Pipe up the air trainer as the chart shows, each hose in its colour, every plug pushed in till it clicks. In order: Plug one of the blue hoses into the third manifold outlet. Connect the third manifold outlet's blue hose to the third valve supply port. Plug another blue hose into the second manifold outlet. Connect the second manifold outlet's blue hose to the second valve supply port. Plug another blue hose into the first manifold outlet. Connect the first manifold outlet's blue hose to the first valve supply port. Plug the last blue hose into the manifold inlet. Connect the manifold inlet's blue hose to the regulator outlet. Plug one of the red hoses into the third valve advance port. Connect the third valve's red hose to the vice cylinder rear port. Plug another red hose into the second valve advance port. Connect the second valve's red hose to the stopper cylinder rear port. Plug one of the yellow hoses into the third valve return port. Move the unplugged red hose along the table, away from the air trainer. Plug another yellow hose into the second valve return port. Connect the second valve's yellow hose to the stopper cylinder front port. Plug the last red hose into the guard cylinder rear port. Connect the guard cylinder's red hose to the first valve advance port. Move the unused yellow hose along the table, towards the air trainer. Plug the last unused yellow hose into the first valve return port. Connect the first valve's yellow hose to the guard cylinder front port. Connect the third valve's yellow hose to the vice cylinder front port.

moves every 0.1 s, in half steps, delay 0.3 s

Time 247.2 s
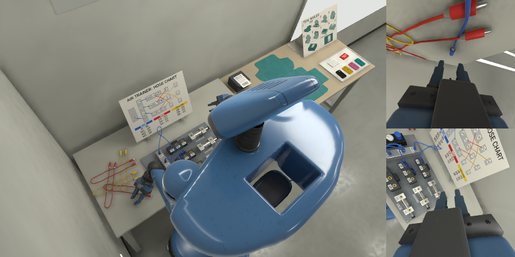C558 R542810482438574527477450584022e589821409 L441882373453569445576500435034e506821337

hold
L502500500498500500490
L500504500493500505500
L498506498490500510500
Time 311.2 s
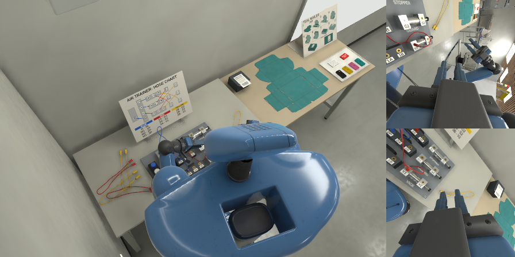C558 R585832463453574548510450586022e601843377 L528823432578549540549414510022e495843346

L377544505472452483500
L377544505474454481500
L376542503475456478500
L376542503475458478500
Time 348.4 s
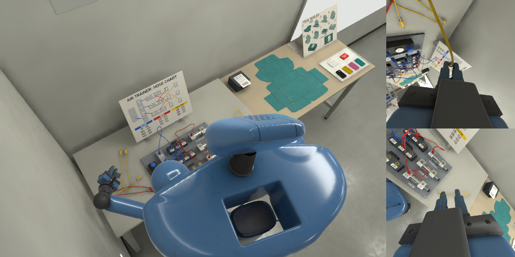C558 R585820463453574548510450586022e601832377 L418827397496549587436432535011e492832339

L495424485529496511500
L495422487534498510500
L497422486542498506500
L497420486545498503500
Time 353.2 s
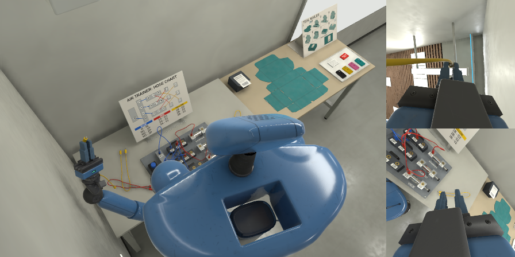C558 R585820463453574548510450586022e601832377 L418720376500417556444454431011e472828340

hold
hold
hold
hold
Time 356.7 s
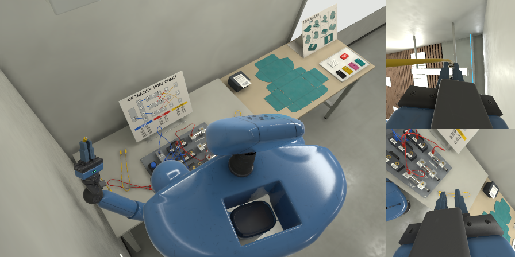C558 R585820463453574548510450586022e601832377 L418720376500417556444454431011e472828340

L528486527
L533484534500502502500
L541480543500506502500
L548478550501512504500
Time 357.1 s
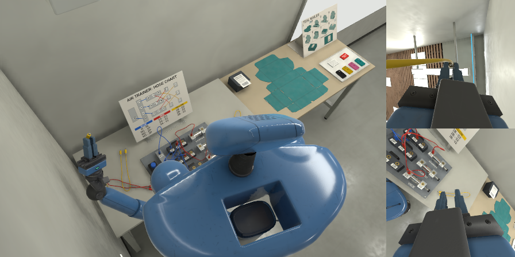C558 R585820463453574548510450586022e601832377 L422718380500417556444454431011e472828341

L562476557502528510500
L571474564503546514500
L579474570503554514500
L586474575503556514500
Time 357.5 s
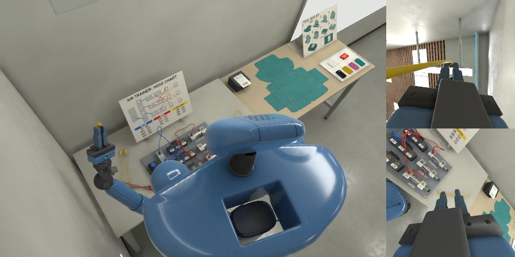C558 R585820463453574548510450586022e601832377 L432714390506417555440453435011e473828344

L595474582504558509500
L600474587503558507500
L603476592501556504500
L604478596498552498500
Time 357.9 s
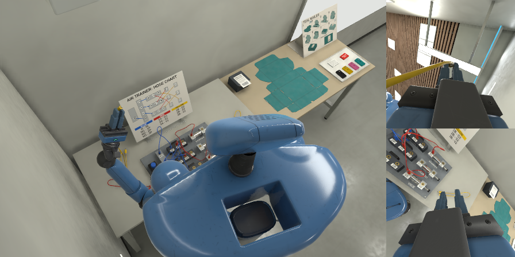C558 R585820463453574548510450586022e601832377 L450708406535417543424448462011e466824356

L604480596493548497500
L602484596491546496500
L600488599487542496500
L599492601485536497500
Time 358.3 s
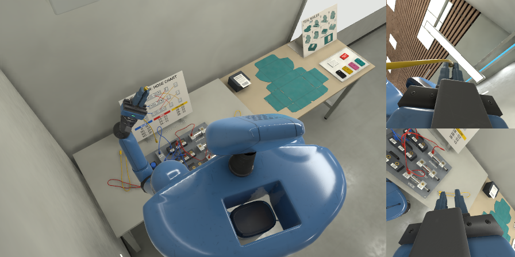C558 R585821463453574548510450586022e601832377 L473703426550417525415448496011e468819374

L600498605484526501500
L600502609483516505500
L601504611484502513500
L599508613484488521500
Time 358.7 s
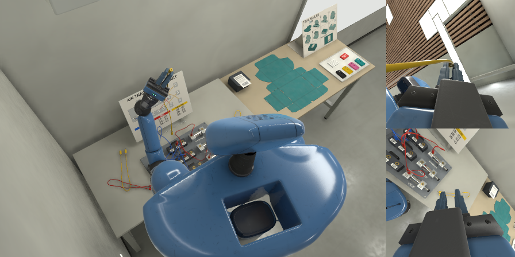C558 R585820463453574548510450586022e601832377 L495700448554417516417451526011e478813390

L597512614485480527500
L596514616486474531500
L594516620486470535500
L592520621485470538500
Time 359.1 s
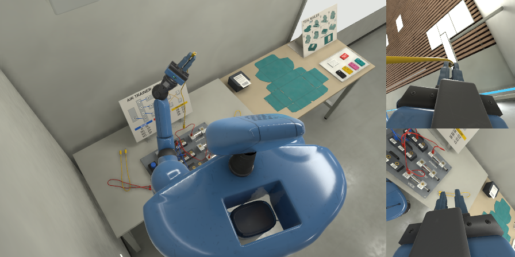C558 R585821463453574548510450586022e601832377 L517701472562426525422445531011e487805402

L588526620483470538500
L584532618483470538500
L577542614483470538500
L569552605482468536500
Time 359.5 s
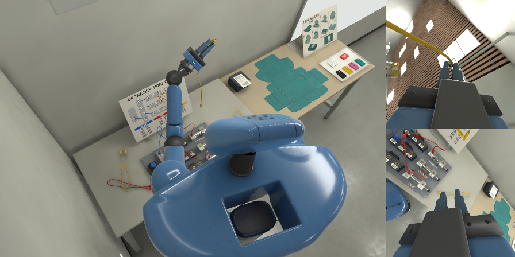C558 R585820463453574548510450586022e601832377 L539705498572447545433429522011e496793413

L561560596484466534500
L554566589486464531500
L546566579490466531500
L540564570496470531500
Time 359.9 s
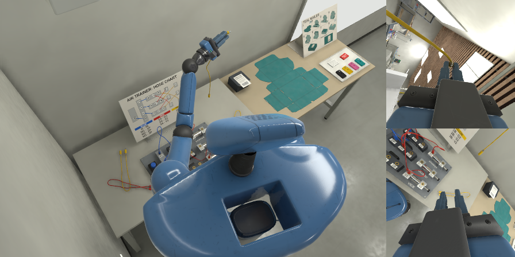C558 R585821463453574548510450586022e601832377 L556714522570473566450415518011e506780420

L532564559498476531500
L526564550498480531500
L520562541498484531500
L514560532497488529500
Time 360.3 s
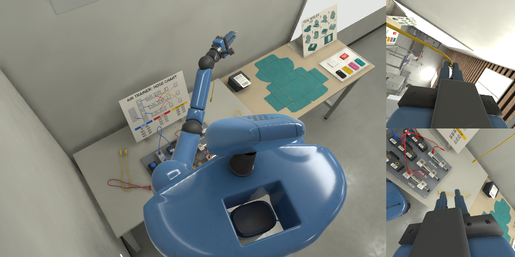C558 R585820463453574548510450586022e601832377 L567728538557492581467406514011e516772422

L510558522497490527500
L505552515498492523500
L502544508499496518500
L498534502499496515500
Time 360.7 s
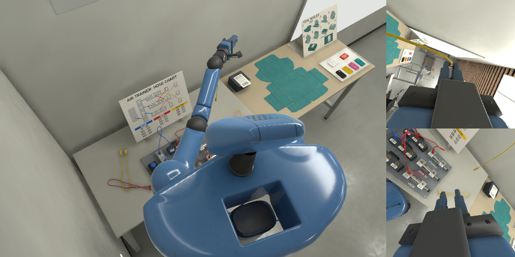C558 R585821463453574548510450586022e601832377 L572742546549505587487402512011e522765422

L498524500498498509500
L500514500499498504500
L500506500
L500502498500500502500
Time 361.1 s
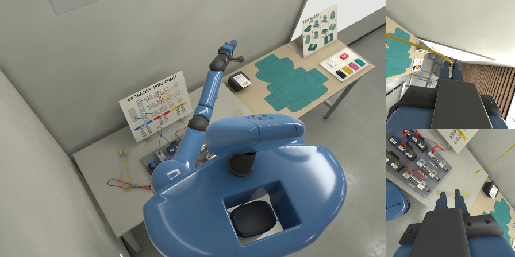C558 R585821463453574548510450586022e601832377 L573751548545511589500401513011e523765422

hold
hold
hold
hold
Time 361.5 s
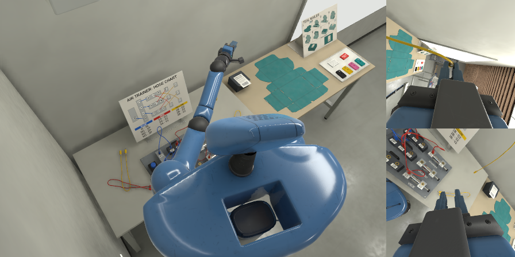C558 R585820463453574548510450586022e601832377 L573752548544512589502401513011e524765422

hold
hold
hold
hold
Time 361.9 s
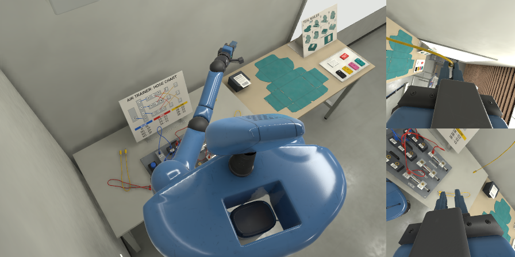C558 R585820463453574548510450586022e601832377 L573752548544512589502401513011e523765422

hold
L500500500
hold
hold
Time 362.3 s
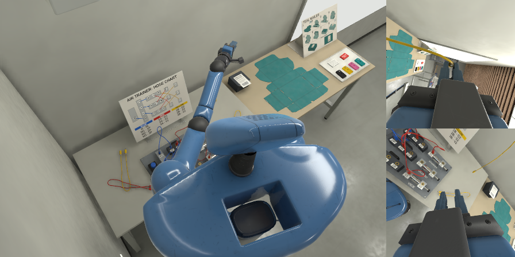C558 R585820463453574548510450586022e601832377 L573752548544512589502401513011e523765422

hold
hold
hold
hold
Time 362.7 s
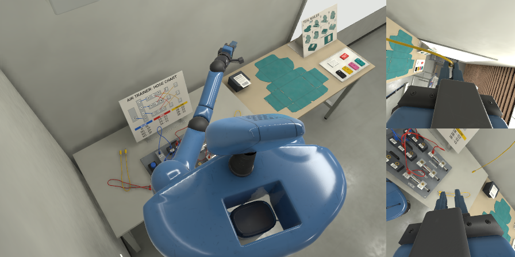C558 R585820463453574548510450586022e601832377 L573752548544512589502401513011e523765422

hold
hold
hold
hold
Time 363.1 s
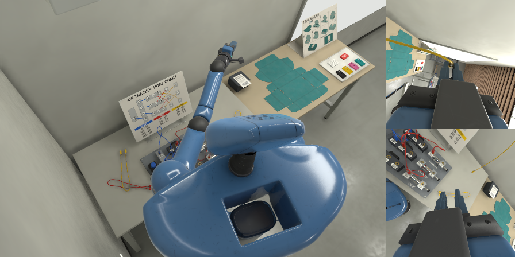C558 R585820463453574548510450586022e601832377 L573752548544512589502401513011e523765422

hold
hold
hold
hold
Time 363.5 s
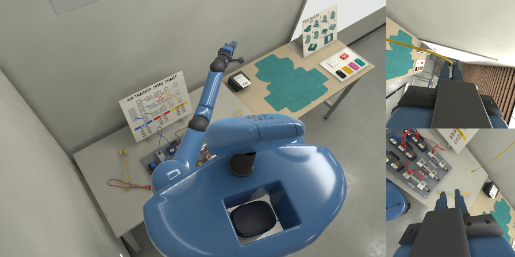C558 R585820463453574548510450586022e601832377 L573752548544512589502401513011e523765422

hold
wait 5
L501502496
L500504492
L502512487
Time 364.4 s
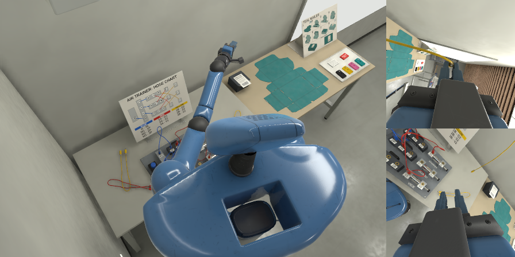C558 R585820463453574548510450586022e601832377 L573752548544512589502401513011e523765422

L503518483
L502528479
L499536476498500500500
L499550472493500507500
